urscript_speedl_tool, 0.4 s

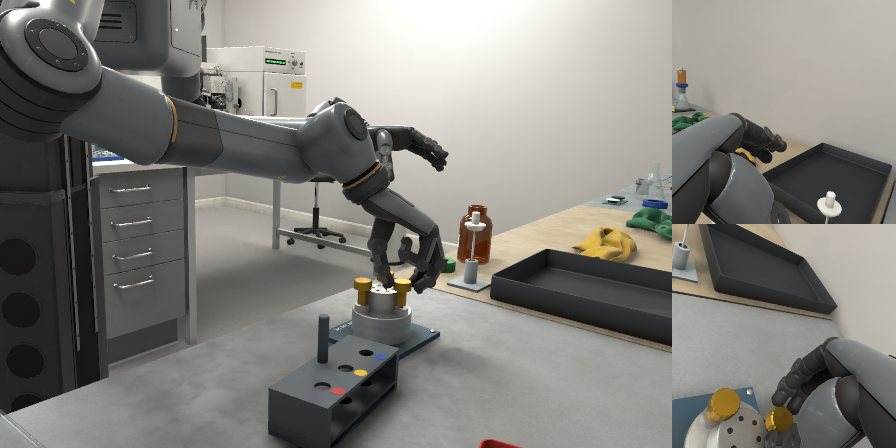R 102 240 762, -1 100 1, 100 1 8, 23, tips 16 27 122, 25 65 124, 6 69 125, -14 43 57. L 163 122 1129, 45 64 -62, -89 32 -31, 96, tips 17 13 122, 29 -106 123, 6 -107 125, -18 -107 121. Base. Camera 337, 1 21 98, 100 -4 0

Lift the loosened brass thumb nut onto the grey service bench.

speedl(in_tool([0.000, 0.003, -0.001, -0.01, 0.01, 1.94]), a=5) # right
rq_move(198) # right
set_thumb([0.001, 0.003, 0.001]) # right
set_index([0.000, 0.000, 0.000]) # right
set_middle([0.000, 0.000, 0.000]) # right
set_ring([0.000, 0.000, 0.000]) # right
speedl(in_tool([0.000, 0.000, 0.000, 0.00, 0.00, 0.00]), a=5) # left
rq_move(0) # left
set_thumb([0.000, 0.000, 0.000]) # left
set_index([0.000, 0.000, 0.000]) # left
set_middle([0.000, 0.000, 0.000]) # left
set_ring([0.000, 0.000, 0.000]) # left
set_base([0.000, 0.000, 0.000])
